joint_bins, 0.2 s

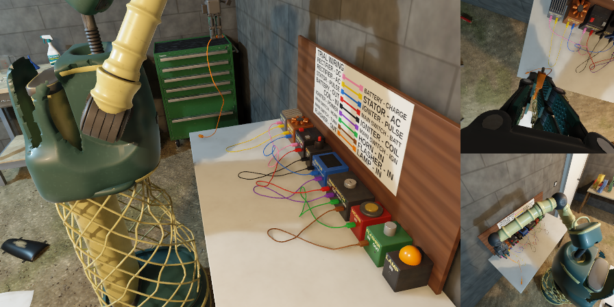R joints 149 -9 68 87 -27 -74 72, 493 340 531, 0 0 -100, 2 -100 0, 13. Torso joints 704. Base. Camera 355 -1246 850, 8 86 -51, 99 -14 -9

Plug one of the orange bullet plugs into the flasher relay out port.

128 128 128 128 128 128 128 0 128 128 128 128
